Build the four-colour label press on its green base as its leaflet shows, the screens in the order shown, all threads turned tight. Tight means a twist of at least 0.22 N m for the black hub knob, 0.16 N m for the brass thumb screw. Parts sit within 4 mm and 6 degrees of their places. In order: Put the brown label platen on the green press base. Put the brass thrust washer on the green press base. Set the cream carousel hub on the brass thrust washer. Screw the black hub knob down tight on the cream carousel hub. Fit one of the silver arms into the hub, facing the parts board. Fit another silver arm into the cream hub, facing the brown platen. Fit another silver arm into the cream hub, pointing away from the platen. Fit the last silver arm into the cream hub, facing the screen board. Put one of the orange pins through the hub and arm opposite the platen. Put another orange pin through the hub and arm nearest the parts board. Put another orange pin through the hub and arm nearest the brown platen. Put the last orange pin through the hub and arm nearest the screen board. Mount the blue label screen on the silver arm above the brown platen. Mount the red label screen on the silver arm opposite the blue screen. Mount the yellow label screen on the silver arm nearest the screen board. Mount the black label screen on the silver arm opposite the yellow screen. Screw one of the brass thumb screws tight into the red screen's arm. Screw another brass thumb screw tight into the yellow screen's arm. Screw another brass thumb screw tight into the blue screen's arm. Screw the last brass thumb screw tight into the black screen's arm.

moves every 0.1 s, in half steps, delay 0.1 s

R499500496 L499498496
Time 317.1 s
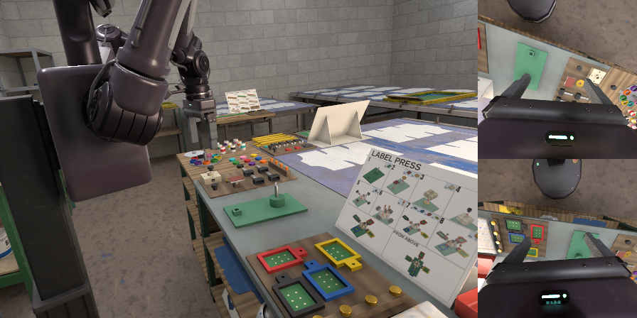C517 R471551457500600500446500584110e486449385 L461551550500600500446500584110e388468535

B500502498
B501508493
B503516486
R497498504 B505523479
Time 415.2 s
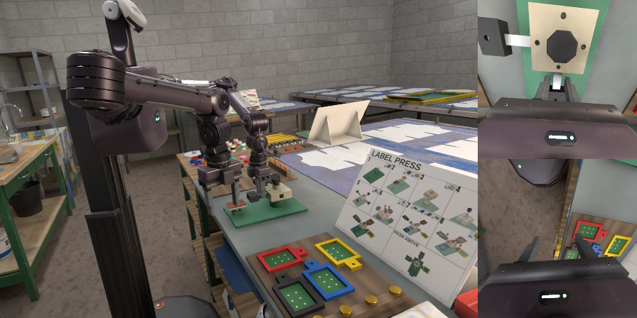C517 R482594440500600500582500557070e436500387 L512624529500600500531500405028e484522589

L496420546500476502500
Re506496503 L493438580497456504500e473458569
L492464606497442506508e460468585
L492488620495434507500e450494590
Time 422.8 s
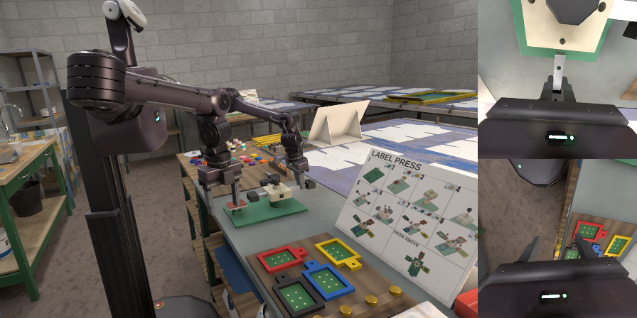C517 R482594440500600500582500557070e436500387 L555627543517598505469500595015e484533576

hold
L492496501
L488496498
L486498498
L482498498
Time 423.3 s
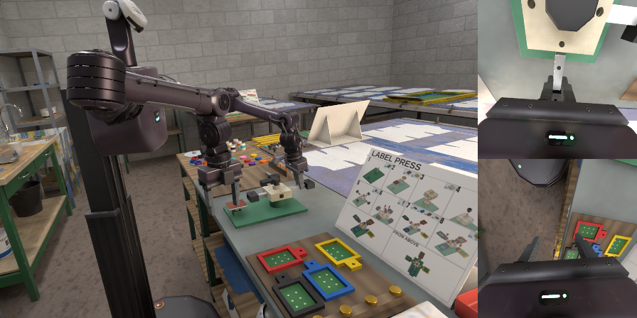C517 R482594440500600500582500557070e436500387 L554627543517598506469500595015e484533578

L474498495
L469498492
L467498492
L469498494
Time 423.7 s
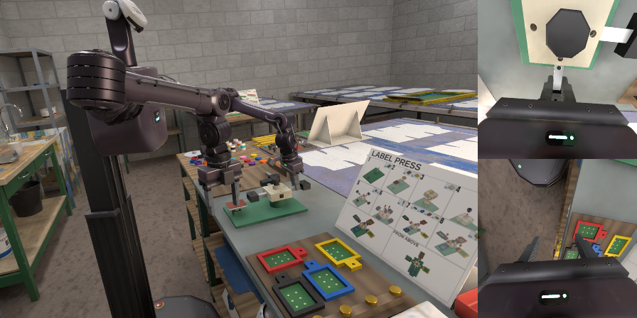C517 R482594440500600500582500557070e436500387 L548627541517598506469500595015e483534583

L474498495
L482498498
L490498499
hold
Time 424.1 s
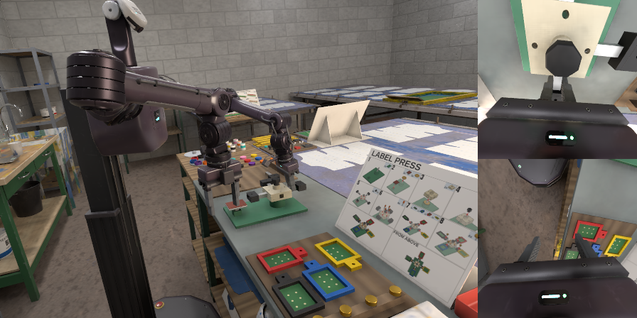C517 R482594440500600500582500557070e436500387 L544627540517598506469500595015e482534585

hold
hold
L494498501500502500513
hold
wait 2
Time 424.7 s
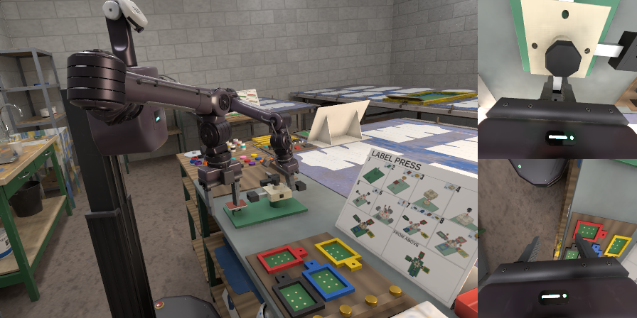C517 R482594440500600500582500557070e436500387 L544627540517598506469500595015e482534585

hold
hold
L498492502
L498478500
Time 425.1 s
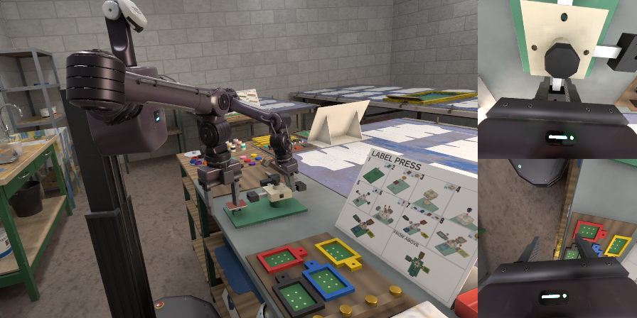C517 R482594440500600500582500557070e436500387 L544627540517598506469500595028e482534585

L497456508498504500500e504472513
L495432522500510500500e500462530
L490430547500524500500e491464553
L484450577500542500500
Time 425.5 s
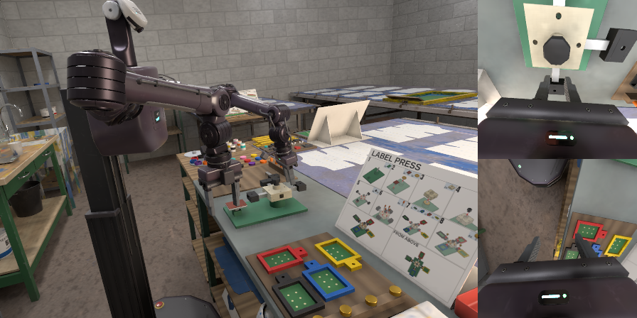C517 R482594440500600500582500557070e436500387 L544618542517598505473500596028e482529590

L480480600500556500508
L479506610500562500500
L479522610500564502500
L477532608500564502500
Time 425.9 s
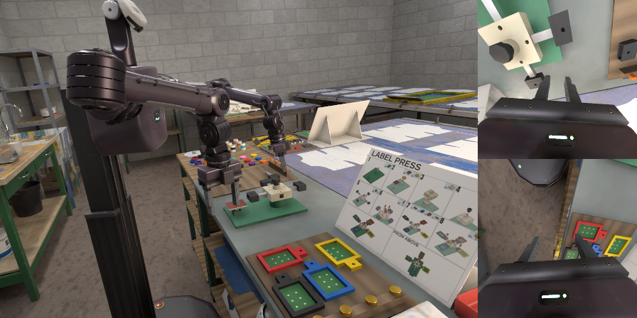C517 R482593440500600500582500557070e436500387 L539613565517598497518500598036e471524614

L478536606500564500500e459492551
L477538608500564498500
L477536608500562498500
L475538608502562500500
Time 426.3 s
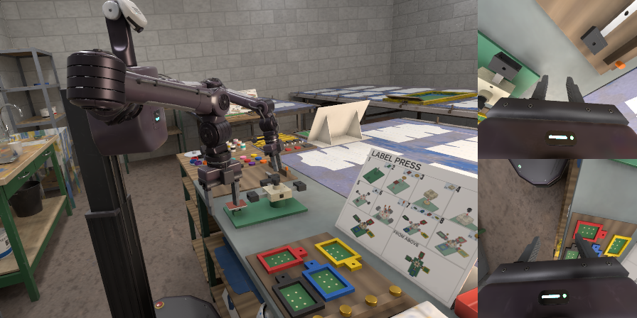C517 R482594440500600500582500557070e436500387 L536620585514598490558500582036e463523623

L478532604502562500500
L481524596500558500500
L483516578500546500500
L487506553500530498500
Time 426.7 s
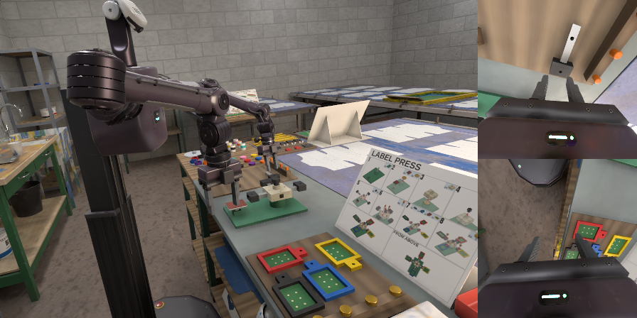C517 R482593440500600500582500557070e436500387 L531627608508598484588501547036e459523626

L492500527500516498500
L495498509502506500500
hold
hold
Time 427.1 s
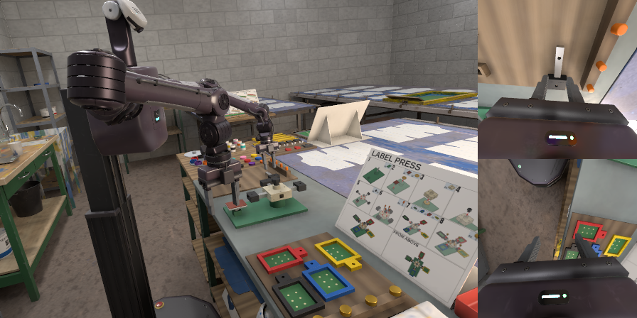C517 R482593440500600500582500557070e436500387 L529629616506598483594500533036e459523626

hold
hold
hold
L499498496
hold
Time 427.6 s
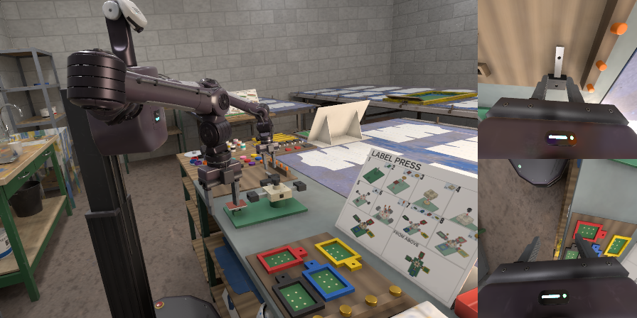C517 R482593440500600500582500557070e436500387 L529629616506599484594500534036e459523626

hold
hold
L498516500
L498532500e514516484
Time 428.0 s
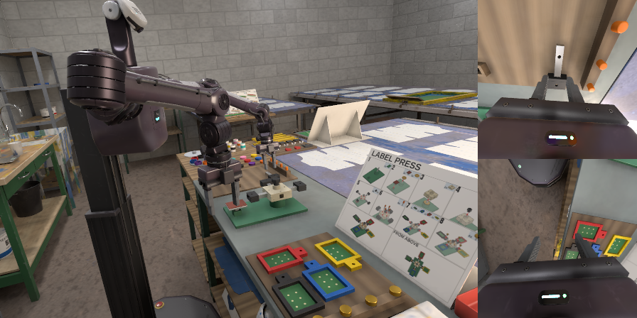C517 R482593440500600500582500557070e436500387 L530630616506599484594500534036e460524626

L498540500e517518480
L498540500e517522480
L498534500e513520482
L498522500
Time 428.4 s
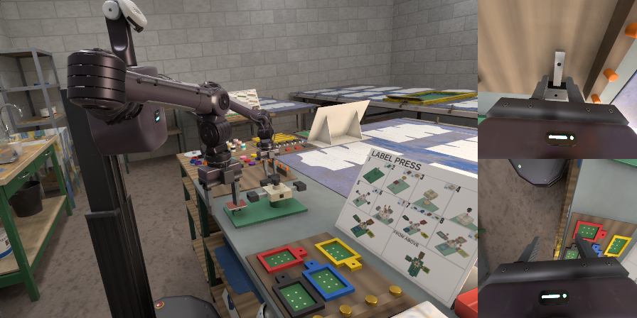C517 R482594440500600500582500557070e436500387 L530638616505599484594500533036e462527623

L496510499
hold
hold
L498496500500500500471
hold
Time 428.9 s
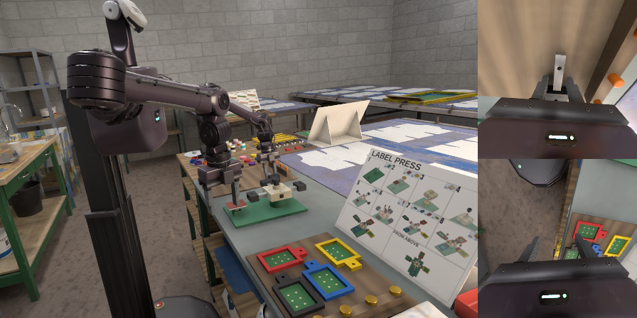C517 R482593440500600500582500557070e436500387 L529640616506599484594500534036e463529622

hold
hold
hold
hold
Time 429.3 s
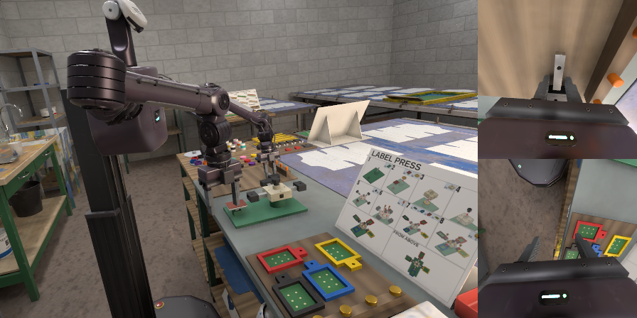C517 R482594440500600500582500557070e436500387 L530640616505599484594500533017e463529622

hold
hold
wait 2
L498484498
L501468492
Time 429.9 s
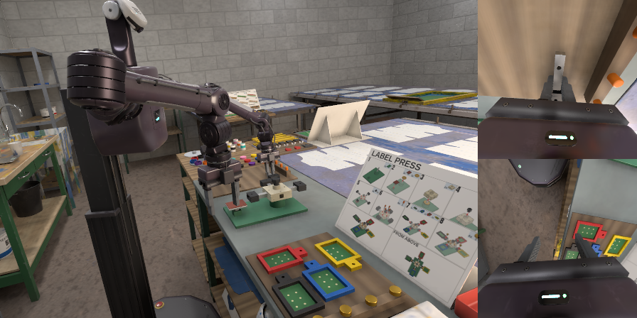C517 R482594440500600500582500557070e436500387 L529640616505599484594500533015e463529622

L508456469
L518450442
L526444415
L530442399
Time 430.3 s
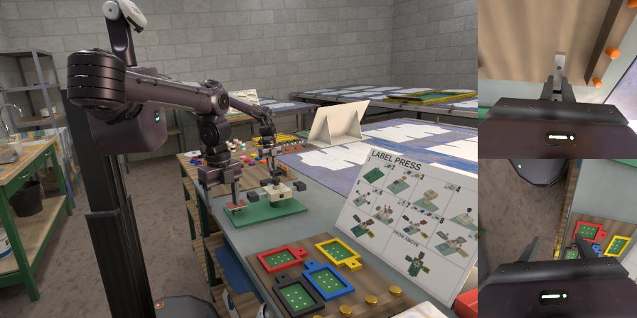C517 R482593440500600500582500557070e436500387 L533630607506599484594500534015e463525623

L529444391500502500500
L523450388e536482458
L519452388e536482454
L515454387e535486450
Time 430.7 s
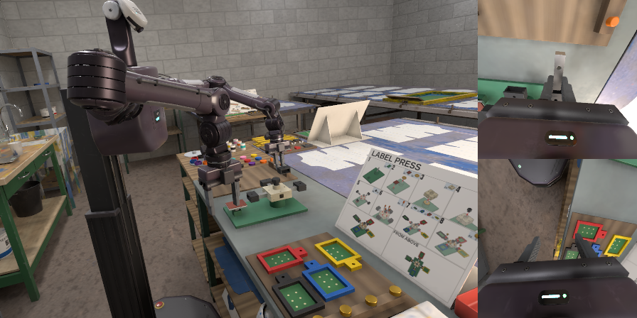C517 R482594440500600500582500557070e436500387 L540618579506599484594500533015e471520614

L509456386498502500500e539490449
L508460384e538490443
L503464385500502500500
L498466383
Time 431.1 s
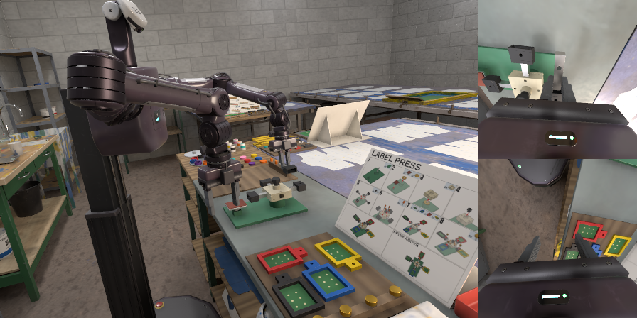C517 R482594440500600500582500557070e436500387 L542610557505599484595500532015e477518606

L492472382
L490478382
L484488381500502500500
L480500382e520504412
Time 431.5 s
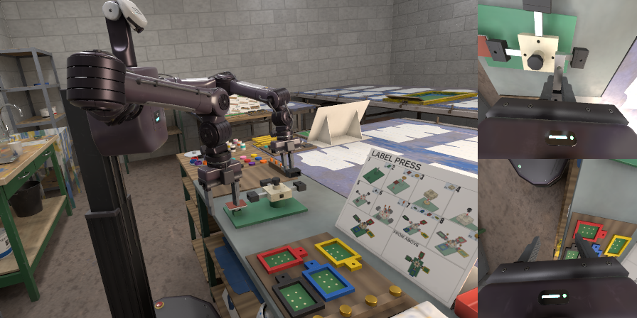C517 R482594440500600500582500557070e436500387 L541605530505599484595500531015e483517592

L478526394e513518415
L478552412e506532422
L485576449
L494586483
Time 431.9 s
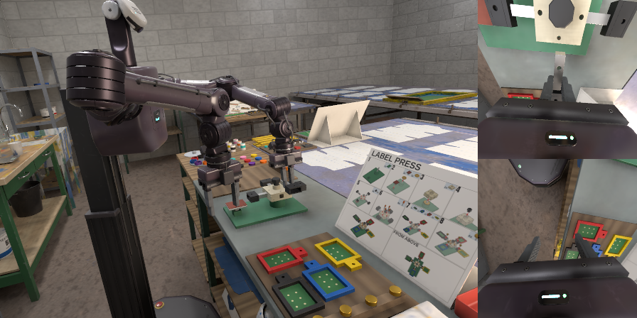C517 R482594440500600500582500557070e436500387 L537613508505599484595500531015e486521574

L496572501498500500500
L497544506
L497518504
hold
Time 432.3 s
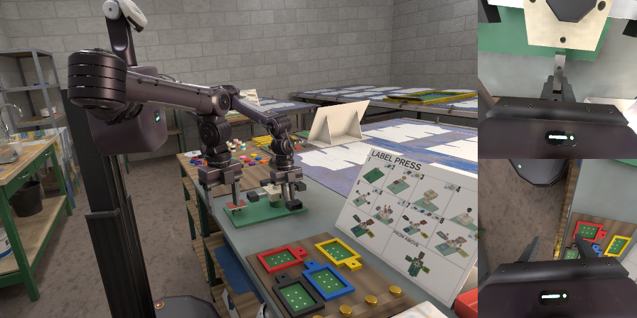C517 R482594440500600500582500557070e437500388 L536627507505599484595501531015e485529568

hold
hold
hold
hold
L497498506
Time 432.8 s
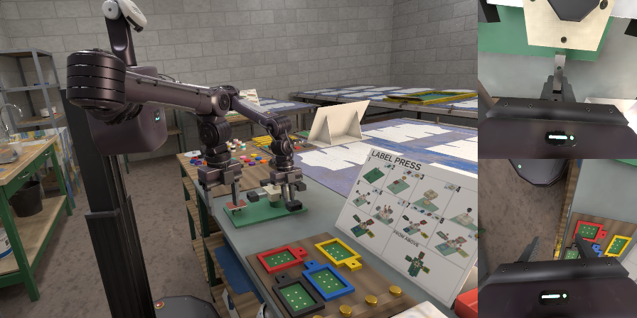C517 R482594440500600500582500557070e437500387 L536627507505599484595500531015e485530568

L497498508
hold
hold
hold
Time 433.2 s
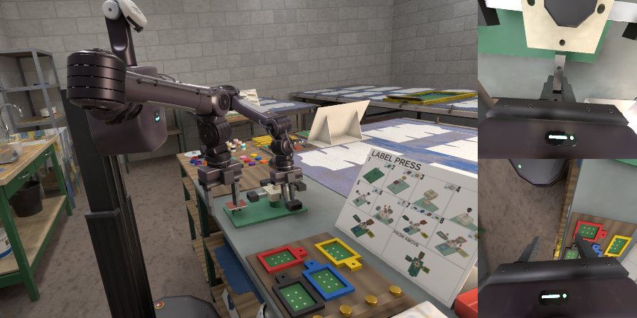C517 R482594440500600500582500557070e437500387 L536627508505599484595500531015e485530569

L497496506
L495496509
L494496513
L494498515
L491498523
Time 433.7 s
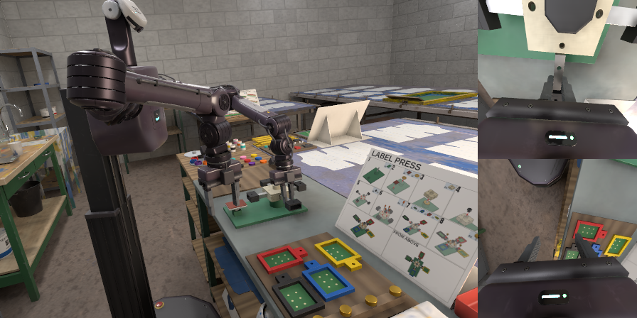C517 R482594440500600500582500557070e437500387 L536627509505599484595500531015e485530571

L488498529
L488496533
L488496531
L491498525
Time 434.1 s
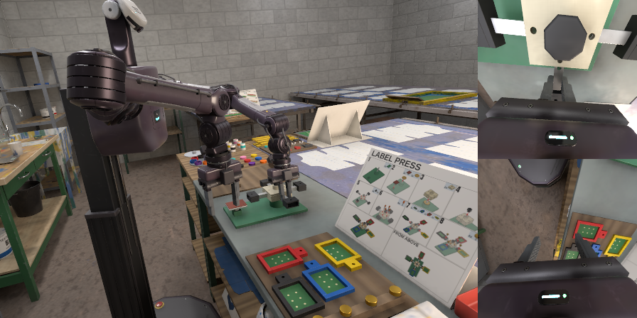C517 R482594440500600500582500557070e437500387 L534627515505599484595500531015e485529577

L492498517
L495498509
hold
hold
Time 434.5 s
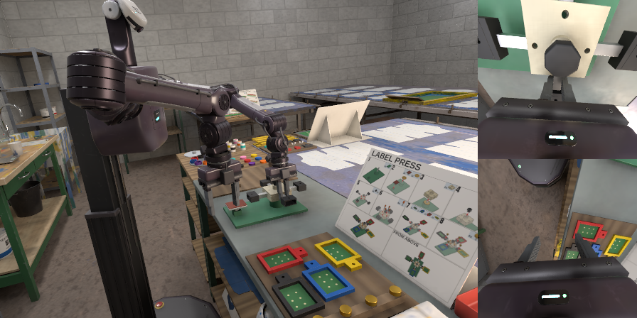C517 R482594440500600500582500557070e436500387 L533627518505598483595500531015e484529581

hold
L497498506500500500513
hold
hold
hold
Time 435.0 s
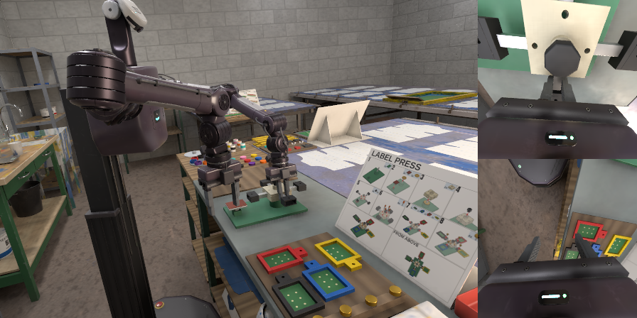C517 R482594440500600500582500557070e437500387 L533627518505598483595500531017e484529581

hold
hold
L496496499
L496484499
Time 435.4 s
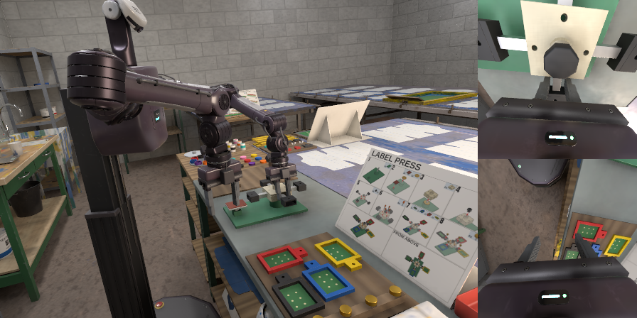C517 R482594440500600500582500557070e437500387 L533627519505599484595500531028e484529581

L498468502
L499440506500502498500e505464509
L500420516502506500500
L502418543504518501500
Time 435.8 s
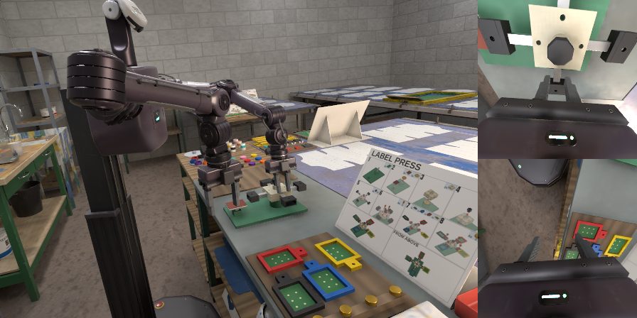C517 R482594440500600500582500557070e437500387 L533617519505599484596500529028e484525583

L508432576506532501500
L513454601508544501500
L515476613510550501506
L517494617512552502500
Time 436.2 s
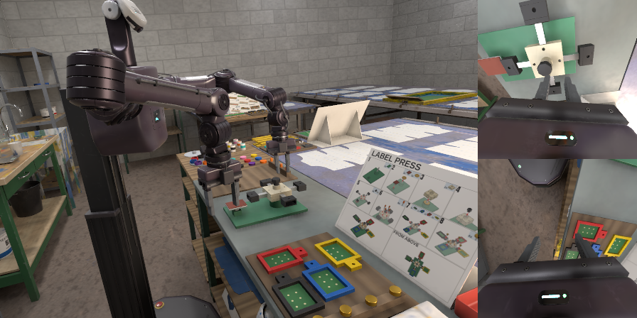C517 R482594440500600500582500557070e437500387 L536604536501599488600499503028e483514592

L517504617512554500500e491474519
L517510617510554497500
L517514617511552495500
L519518616509552495500
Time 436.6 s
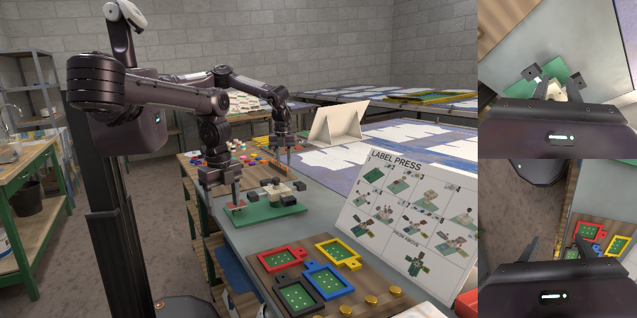C517 R482594440500600500582500557070e436501387 L540606562499600497593500463034e480509598

L518522618509552495500
L519526616509552493500
L519528612509552491500e488526529
L519530612507552491500e488532529
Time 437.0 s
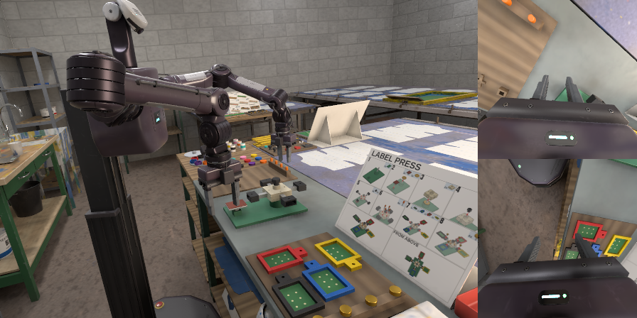C517 R482594440500600500582500557070e436501387 L545611588503600503571500429034e478509604

L518534609505550491500e487534524
L517536601505546491500e490536517
L515534587505540493500e495538505
L508524560503528494500e500528500
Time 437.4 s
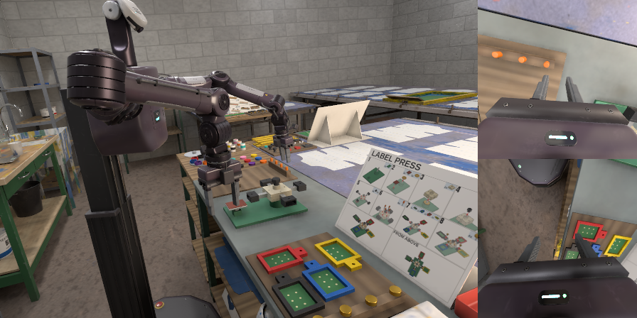C517 R482594440500600500582500557070e436500387 L550620613511599505537500407034e474518611

L504516533503516496500e501520494
L500508514500508498500
hold
hold
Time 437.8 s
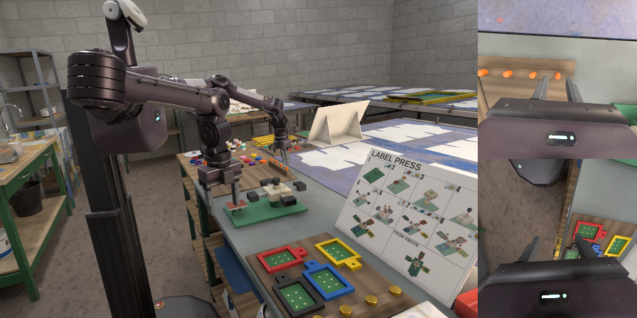C517 R482594440500600500582500557070e436500387 L551623618513599504530500405034e474520611

hold
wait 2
L497498496
L497498494
hold
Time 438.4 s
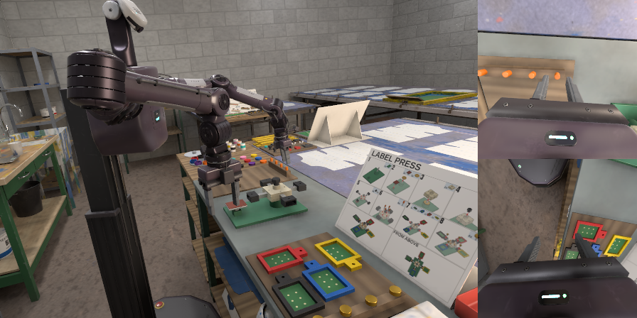C517 R482594440500600500582500557070e436500387 L551623617513599504530500405034e474520611

hold
hold
L496512501
L496526501
L496532501
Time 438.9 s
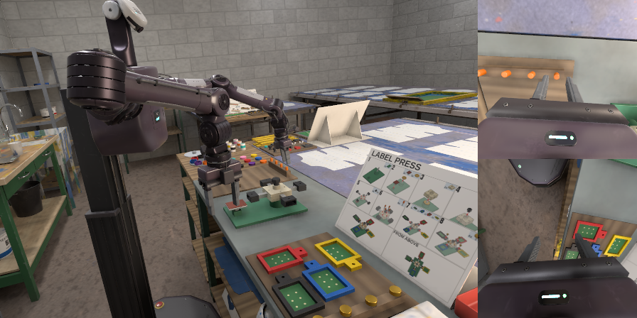C517 R482593440500600500582500557070e436500387 L551624617513599504530500405034e474521610

L496532501502500498500
L496526499
L498516500
L496506499
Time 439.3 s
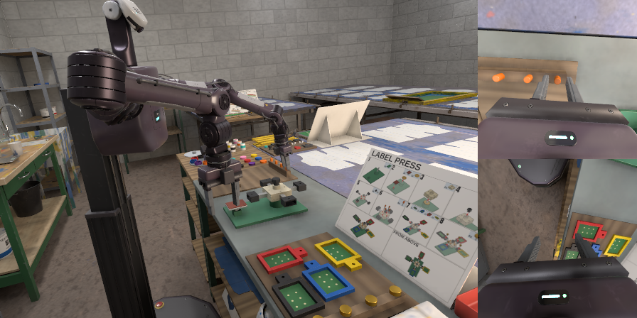C517 R482594440500600500582500557070e436500387 L551631618513599505530501405034e475526608

L496500499
L498498500
L498498500500500500472
hold
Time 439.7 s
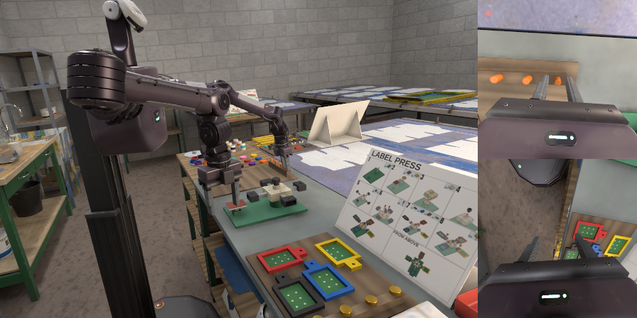C517 R482594440500600500582500557070e436500387 L551632617513599505530500405034e475526608

hold
hold
hold
hold
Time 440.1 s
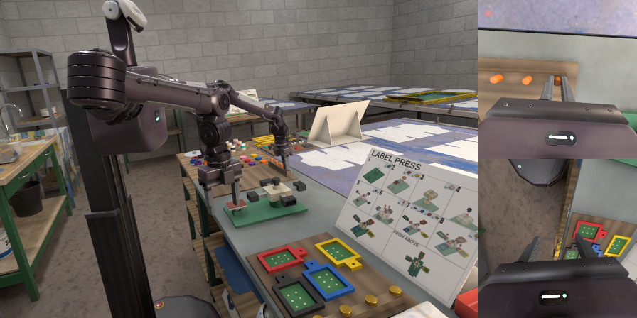C517 R482594440500600500582500557070e436500387 L551632617513599505530501405013e475526607

hold
hold
L496484499
L496468499
L496446499
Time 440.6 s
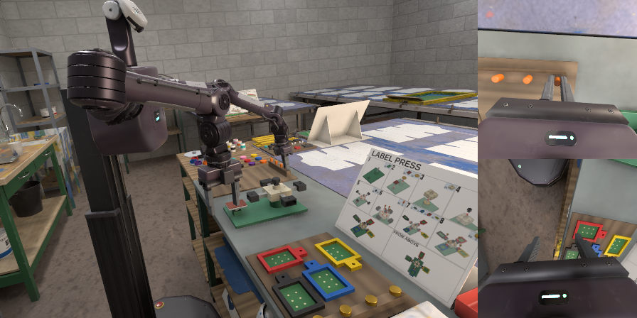C517 R482594440500600500582500557070e436500387 L551629617514599505530501405013e474524609

L495428495
L491428477
L488440454
L484454425
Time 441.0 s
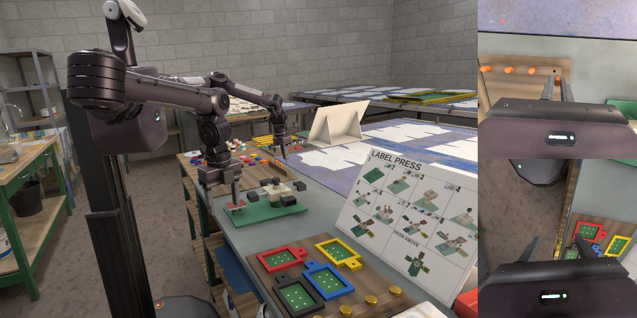C517 R482593440500600500582500557070e436500387 L550616614514599505530500405013e472517613

L481466401
L478476392e513482482
L479480388
L476486390
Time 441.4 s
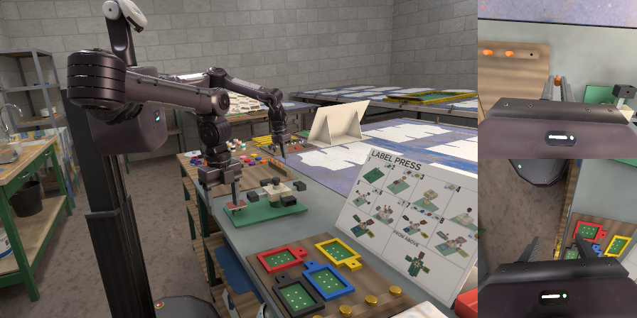C517 R482594440500600500582500557070e436500387 L546609589514599505530501405013e473510612

L476492390
L477496388
L479500388498500502500
L476504390
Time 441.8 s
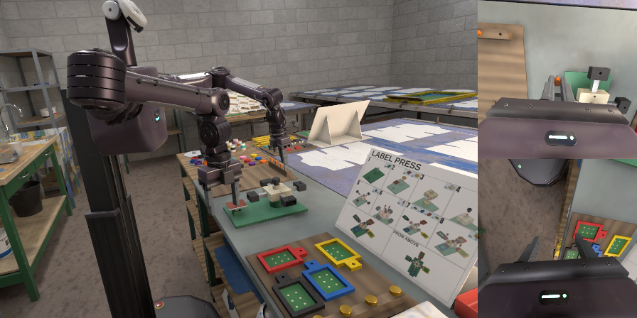C517 R482594440500600500582500557070e436500387 L542608567513599505530501405013e476510606

L478506392e529504435
L479508400
L481510413
L486510440
